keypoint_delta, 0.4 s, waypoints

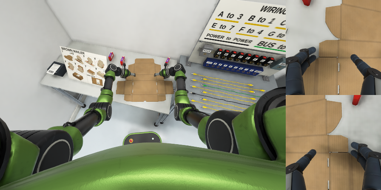R 165 834 587, -16 90 40, 99 14 7, 89, tips 0 -54 145, 12 52 147, -12 52 147. L -130 833 585, 15 90 40, 99 -14 -6, 89, tips 0 54 146, 12 -52 147, -12 -52 147. Base. Camera 1678, 0 91 42, 100 0 0

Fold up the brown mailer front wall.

R500512501496499500505500500t500500500i500500500m500500500 L500511501504500501495501501t500500500i500500500m500500500
